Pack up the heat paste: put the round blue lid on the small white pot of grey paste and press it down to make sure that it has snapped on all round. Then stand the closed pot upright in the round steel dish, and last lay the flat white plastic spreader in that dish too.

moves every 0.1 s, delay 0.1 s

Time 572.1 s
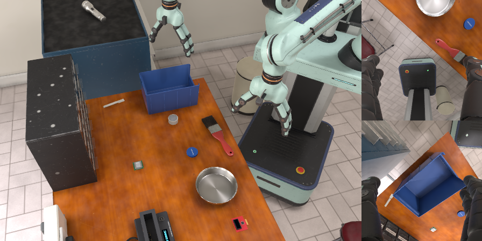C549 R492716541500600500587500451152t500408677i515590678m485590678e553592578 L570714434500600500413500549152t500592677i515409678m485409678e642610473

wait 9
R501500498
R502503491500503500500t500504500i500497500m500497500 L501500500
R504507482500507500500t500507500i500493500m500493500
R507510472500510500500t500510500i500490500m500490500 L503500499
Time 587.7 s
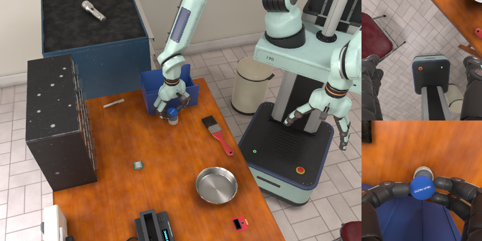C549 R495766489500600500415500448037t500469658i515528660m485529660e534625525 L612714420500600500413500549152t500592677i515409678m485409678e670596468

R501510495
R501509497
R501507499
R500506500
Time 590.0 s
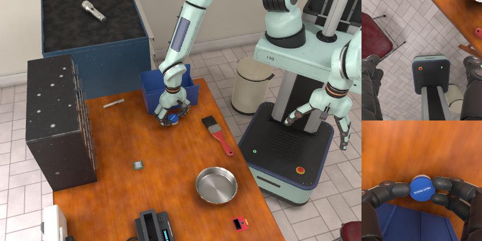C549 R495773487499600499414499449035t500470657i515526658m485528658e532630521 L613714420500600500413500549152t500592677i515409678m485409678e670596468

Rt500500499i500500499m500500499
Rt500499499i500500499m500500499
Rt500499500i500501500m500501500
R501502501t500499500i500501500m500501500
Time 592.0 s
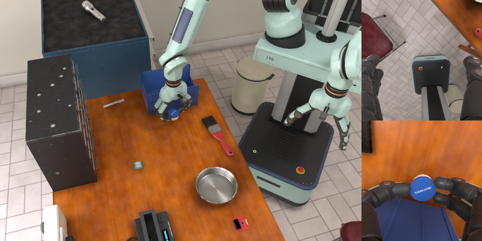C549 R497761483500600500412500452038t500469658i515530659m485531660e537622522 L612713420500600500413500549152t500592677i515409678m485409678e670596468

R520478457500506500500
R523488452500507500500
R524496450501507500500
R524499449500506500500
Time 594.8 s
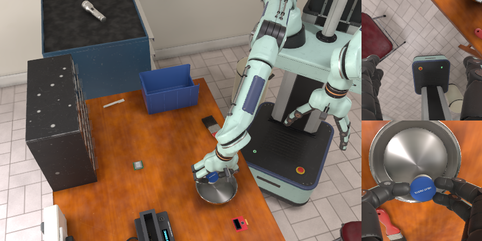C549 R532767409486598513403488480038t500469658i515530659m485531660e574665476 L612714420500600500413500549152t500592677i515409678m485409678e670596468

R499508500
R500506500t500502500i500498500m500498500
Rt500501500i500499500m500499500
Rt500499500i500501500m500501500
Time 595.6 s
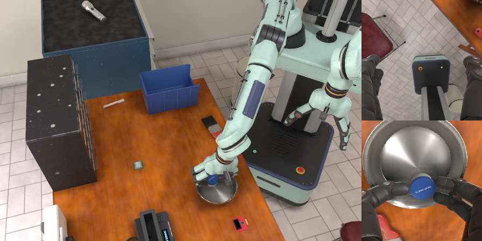C549 R531769409485598513403488480041t500468658i515531660m485532660e574667476 L612714420500600500413500549152t500592677i515409678m485409678e670596468

Rt500499500i500501500
R500495501
R499486501
R493478506500498500500
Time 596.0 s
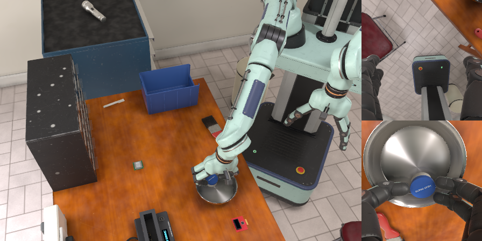C549 R531767409485598513403488480042t500467658i515532660m485532660e574665476 L612714420500600500413500549152t500592677i515409678m485409678e670596468

R484477515500494500500
R475480525500489499500t500504500i500497500m500497500
R467486533500485499500t500506500i500493500m500493500
R462493537500483499500i500490500m500490500
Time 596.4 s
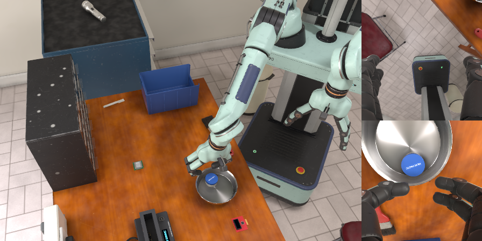C549 R523759417485598511406489469039t500469658i515531660m485531660e572654479 L612714420500600500413500549152t500592677i515409678m485409678e670596468

R460497538500483499500i500495500m500495500
R460499538500483498500t500502500i500495500m500495500
R461499539500482498500t500502500
R461500539500482499500t500503500
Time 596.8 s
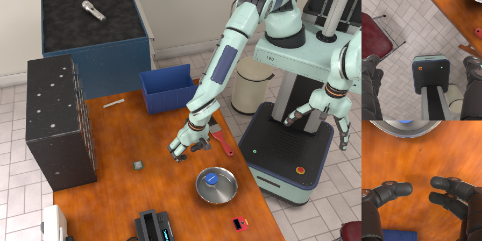C549 R505758435485599506419491443026t500473659i515522660m485522660e557639492 L612714420500600500413500549152t500592677i515409678m485409678e670596468

R460499538500483499500t500501500i500500501m500500501
R460500538501483498500t500501499i500498499m500498499
R460500538501483498500t500501500i500500501m500500501
R461500538500482499500i500499500m500499500
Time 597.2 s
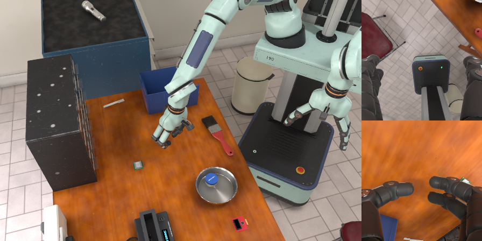C549 R490758449485599503434492426023t500475658i515521660m485521660e547636501 L612714420500600500413500549152t500592677i515409678m485409678e670596468

R461499538500482499500t500502500i500501500m500501500
R460499539501483498500t500501500
R460500538501483498500
R460500538500483499500
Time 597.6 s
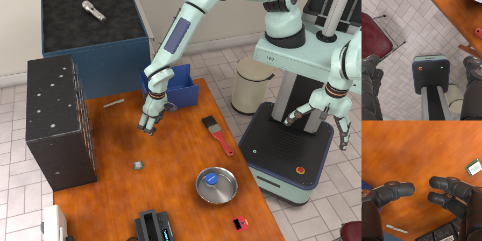C549 R473758466487599500455494411022t500477658i515522660m485522660e534635514 L612714420500600500413500549152t500592677i515409678m485409678e670596468

R461500538500482499500
R460499538501482499500
R460500538501483499500
R460500538501483499500
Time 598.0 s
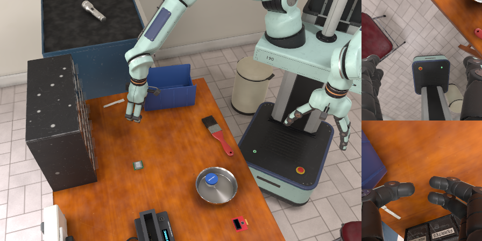C549 R457758482489599498480496402023t500477658i515522660m485522660e523639528 L612714420500600500413500549152t500592677i515409678m485409678e670596468

R461500538501482499500
R461501538501482499500
R461503538501482499500
R462505535501483500500
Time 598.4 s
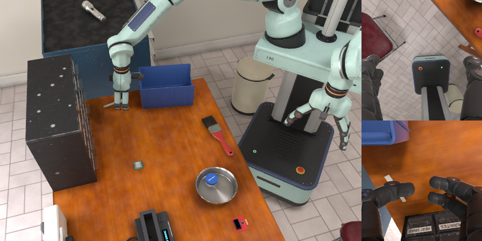C549 R438758500492600497509498400023t500477658i515522660m485522660e513650541 L612714420500600500413500549152t500592677i515409678m485409678e670596468

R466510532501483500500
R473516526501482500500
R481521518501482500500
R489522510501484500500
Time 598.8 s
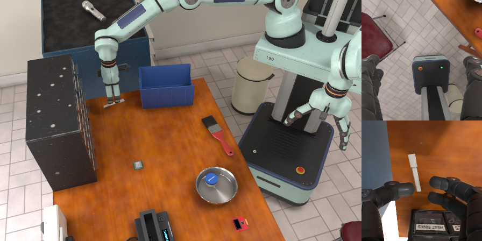C549 R426765512494600496535499406023t500477658i515522660m485522660e508666546 L612714420500600500413500549152t500592677i515409678m485409678e670596468

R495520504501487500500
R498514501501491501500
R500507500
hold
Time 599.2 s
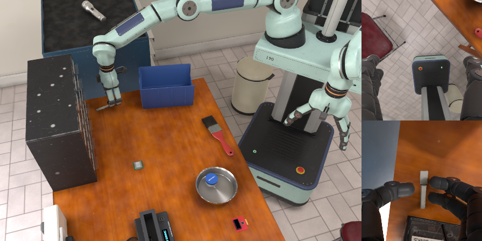C549 R425771513494600497547500412023t500477658i515522660m485522660e508674545 L612714420500600500413500549152t500592677i515409678m485409678e670596468

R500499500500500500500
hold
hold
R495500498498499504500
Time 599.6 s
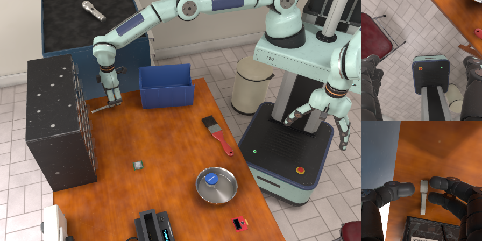C549 R425771513494600497547500412023t500477658i515522660m485522660e508674545 L612714420500600500413500549152t500592677i515409678m485409678e670596468

R489500496496499507500
R484500494495499508500
R480501493495499509500
R480501494495499509500
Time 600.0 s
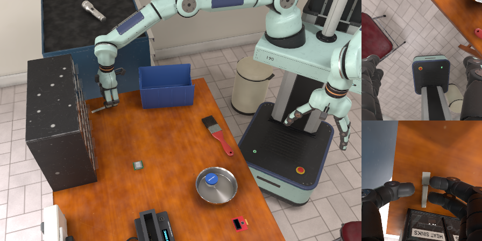C549 R418771511484598491549500413023t500477658i515522660m485522660e507672548 L612714420500600500413500549152t500592677i515409678m485409678e670596468

R483501495495498508500
R486500495497499506500
R490500496
R494500498
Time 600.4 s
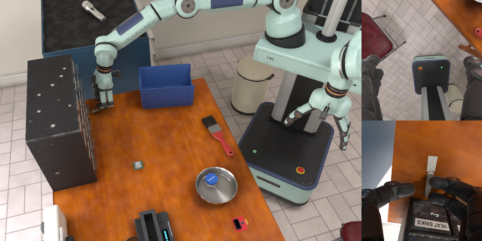C549 R412771508476596486550500413023t500477658i515522660m485522660e507675548 L612714420500600500413500549152t500592677i515409678m485409678e670596468

R498501500
hold
hold
hold
R500501500
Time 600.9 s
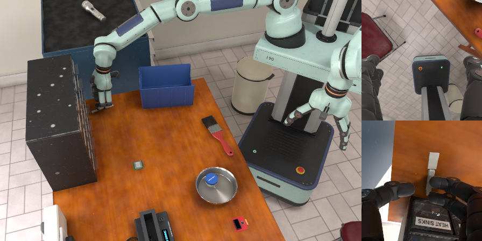C549 R412772508476596486550500413023t500477658i515522660m485522660e507676548 L612714420500600500413500549152t500592677i515409678m485409678e670596468

R500503500
R500505500
R500505500
R500504500
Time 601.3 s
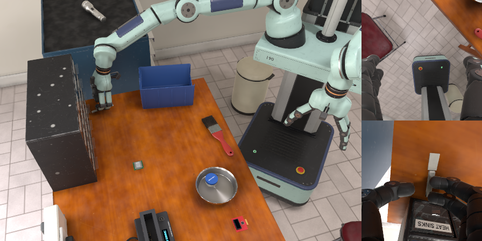C549 R412773508476596486550500413023t500477658i515522660m485522660e507678547 L612714420500600500413500549152t500592677i515409678m485409678e670596468

R500502500
R500502500
hold
R502501502i500500501
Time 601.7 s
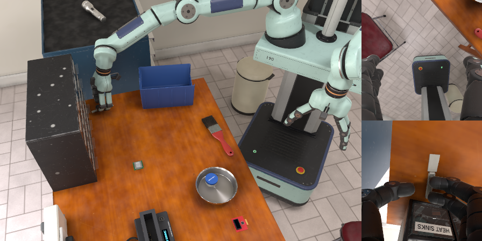C549 R412774508476596486550500413022t500477658i515521659m485522660e507679547 L612714420500600500413500549152t500592677i515409678m485409678e670596468

R506501505
R511501508
R515501511i500501502
R517501513
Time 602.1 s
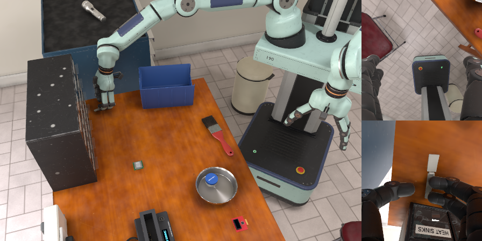C549 R416774511476596486550500413022t500477658i515520659m485522660e507669551 L612714420500600500413500549152t500592677i515409678m485409678e670596468

R518501513
R516501512i500502502
R514501510
R509501507
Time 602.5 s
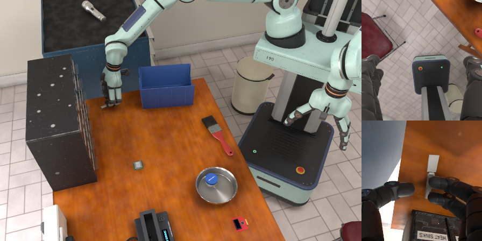C549 R422774516475596486550500413022t500477658i515521660m485522660e507661555 L612714420500600500413500549152t500592677i515409678m485409678e670596468

Ri500503502
R501502500
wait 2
R500498499
R501494498500500499500
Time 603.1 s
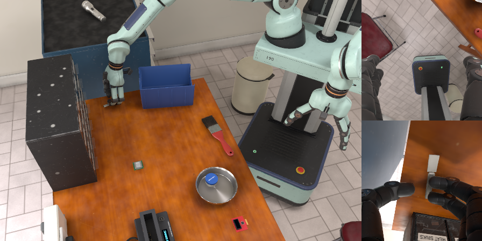C549 R423774517476596486550500413022t500477658i515521660m485522660e508657557 L612714420500600500413500549152t500592677i515409678m485409678e670596468

R501493494503499495500i500503502
R500495491505499491500i500500499
R500498491506500490500i500499498
R500500493506500491500i500498498
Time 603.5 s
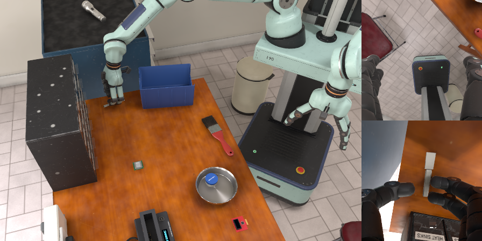C549 R424772515485598491550500414023t500477658i515523661m485522660e507664551 L612714420500600500413500549152t500592677i515409678m485409678e670596468

R501500494505500492500
R502500496503500495500
R501500498501500498500
hold
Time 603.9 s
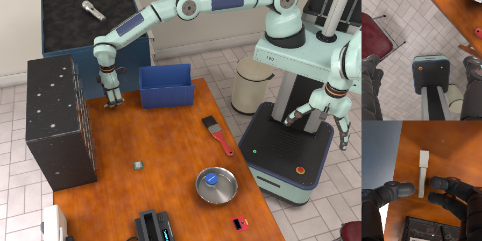C549 R425772513494600496550500414023t500477658i515522660m485522660e508675546 L612714420500600500413500549152t500592677i515409678m485409678e670596468

hold
hold
R500501500
R501505500
R501509499
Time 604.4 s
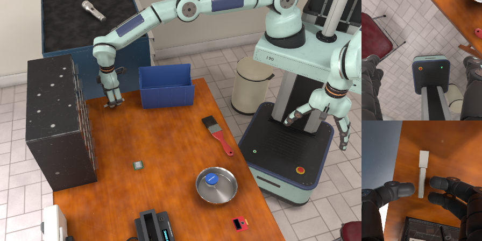C549 R425772513494600496550500414023t500477658i515522660m485522660e508675546 L612714420500600500413500549152t500592677i515409678m485409678e670596468

R500510499
R500508500500501500500
R500506501
R500505500t500502500i500498500m500497500
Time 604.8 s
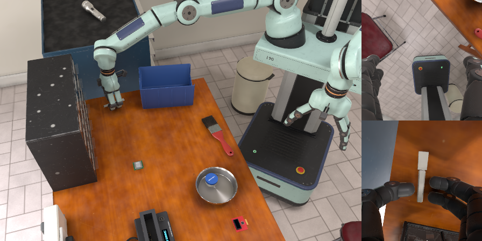C549 R425776513494600496550500413023t500477658i515522660m485522660e508678545 L612714420500600500413500549152t500592677i515409678m485409678e670596468

Rt500505500i500495500m500495500
Ri500496501
Rt500504500i500496501m500495500
Rt500503500i500496501m500495500
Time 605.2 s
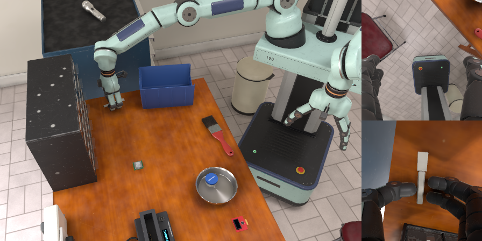C549 R425777513494600496550499413015t500480658i515518659m485518660e508680545 L612714420500600500413500549152t500592677i515409678m485409678e670596468

Rt500503500i500496501m500495500
Rt500503500i500496501m500495500
Rt500504500i500496501m500495500
Rt500499500i500496501m500501500
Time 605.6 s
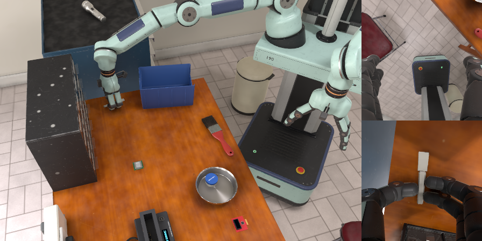C549 R425777513494600496550499413007t500483659i515514659m485513660e508680545 L612714420500600500413500549152t500592677i515409678m485409678e670596468

Rt500500499i500500499m500499499
R500502501t500502498i500499499m500498498
hold
Rt500503499m500497499
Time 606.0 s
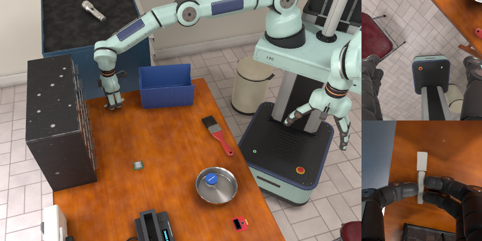C549 R425777513494600496550500413007t500483658i515513659m485512660e508680545 L612714420500600500413500549152t500592677i515409678m485409678e670596468

hold
Ri500498500
hold
hold
R500494500
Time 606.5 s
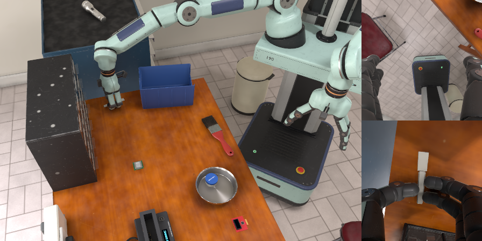C549 R425777513494600496550500413005t500484658i515513660m485512660e508679545 L612714420500600500413500549152t500592677i515409678m485409678e670596468

R501487499
R503476494500498500500
R507471487500495500500
R512471474500493499500
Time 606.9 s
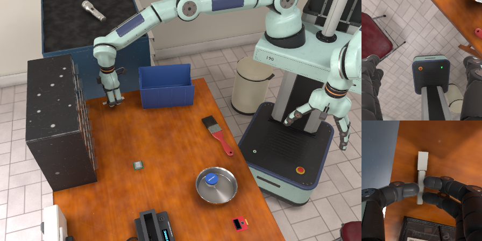C549 R426770511494600496551500414005t500484658i515512660m485512660e508674545 L612714420500600500413500549152t500592677i515409678m485409678e670596468

R518476462501491499500
R523483455501490499500
R527488453501491499500
R530492455501491499500
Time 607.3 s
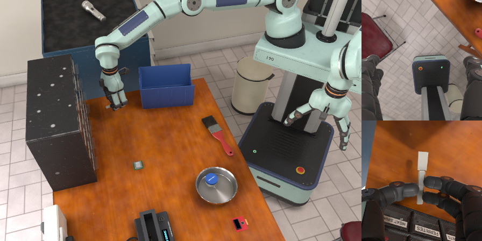C549 R433761495495600496562500422005t500484658i515512660m485512660e511665539 L612714420500600500413500549152t500592677i515409678m485409678e670596468

R533494456501490499500
R536495458500490499500
R538496460500491499500
R540498462501491499500
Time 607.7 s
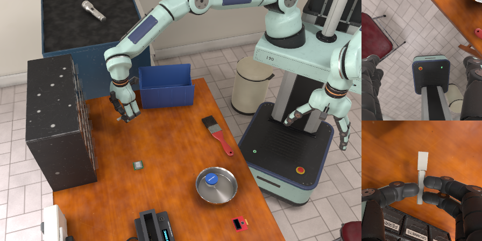C549 R450758474497600497574500432005t500484658i515512660m485512660e517656528 L612714420500600500413500549152t500592677i515409678m485409678e670596468

R541499463501490499500
R542498464500491499500
R542498464500491499500
R542499464501490499500
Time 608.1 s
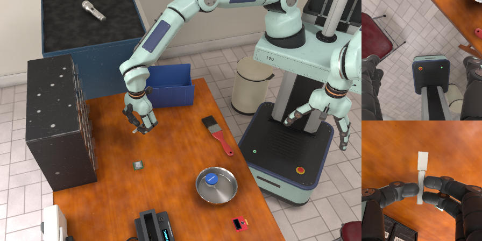C549 R465758461498600497581500442005t500484658i515512660m485512660e521652522 L612714420500600500413500549152t500592677i515409678m485409678e670596468

R542500464501490499500
R542500464501491499500
R542499464501491499500t500503499i500498499
R542498463500491500500
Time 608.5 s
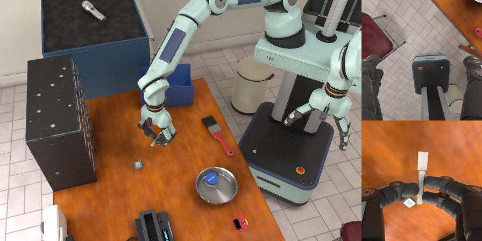C549 R483758445500600499589500454005t500484658i515512660m485512660e528650513 L612714420500600500413500549152t500592677i515409678m485409678e670596468

R542499463500490500500
R543500464501490500500
R542499464501491500500
R542499464500492499500
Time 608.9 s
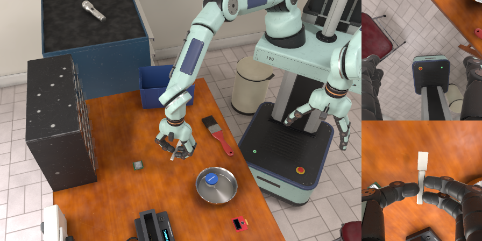C549 R503757427500600500595500468005t500484659i515512660m485512660e539651500 L612714420500600500413500549152t500592677i515409678m485409678e670596468

R541499464500494500500
R542499464500497500500
R542499464500499500500
R539500466
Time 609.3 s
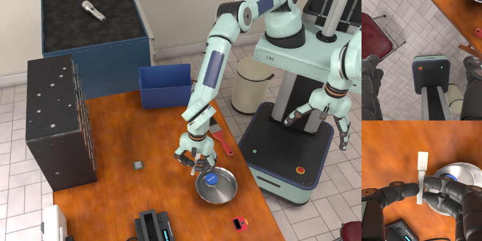C549 R518757414500600500596500474005t500484659i515512660m485512660e547655493 L612714420500600500413500549152t500592677i515409678m485409678e670596468

R535502470
R530503474
R525505479
R517508485
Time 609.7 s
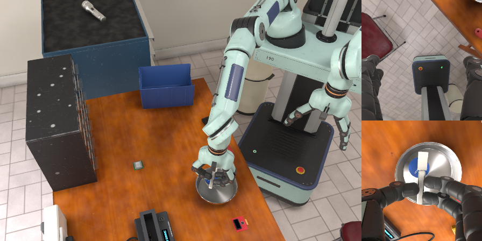C549 R532758401500600500596500474005t500484659i515512660m485512660e558663484 L612714420500600500413500549152t500592677i515409678m485409678e670596468

R510510491
R504507495
hold
hold
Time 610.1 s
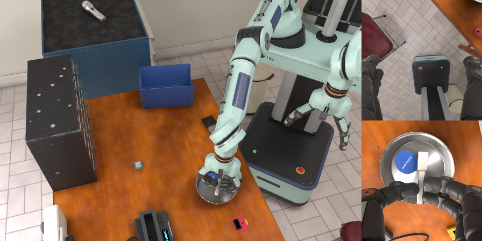C549 R536761398500600500596500474005t500484659i515512660m485512660e563671480 L612714420500600500413500549152t500592677i515409678m485409678e670596468

hold
R499505500498502494500
R498511500495504488500
R497516500494505485500
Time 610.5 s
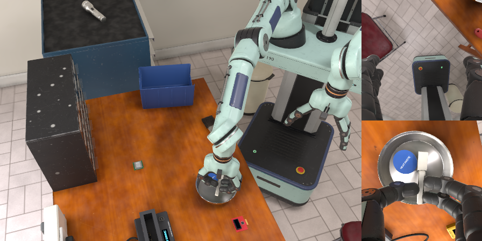C549 R536762398506600498596494472005t500484659i515512660m485512660e562672480 L613714420500600500413500549152t500592677i515409678m485409678e670596468

R497517500494504486500
R499516500496503492500
R499512499498501497500
R500509499
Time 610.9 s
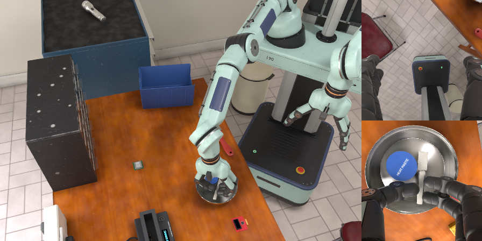C549 R536769398520597491592478468005t500484659i515512660m485512660e555680484 L612714420500600500413500549152t500592677i515409678m485409678e670596468

R500507500m500498500
R500504500t500501500i500499500m500499500
R500501500t500499500i500501500m500501500
hold
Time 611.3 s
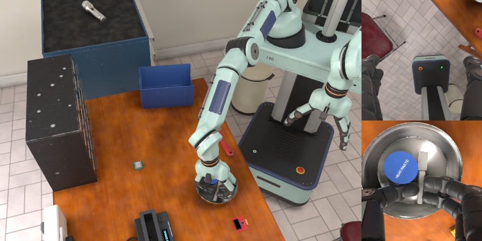C549 R536771397521597490592477468005t500484659i515512660m485512660e556684483 L612714420500600500413500549152t500592677i515409678m485409678e670596468

Rt500498500i500502500m500502500
Rt500496500i500505500m500505500
Rt500497500
hold
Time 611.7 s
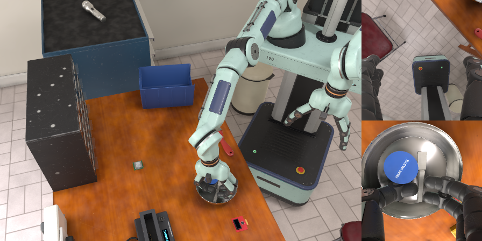C549 R536771397521597490592477468012t500481659i515516660m485516660e556684483 L612714420500600500413500549152t500592677i515409678m485409678e670596468

Rm500502500
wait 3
R500492500
R500484500t500501500
R500474501
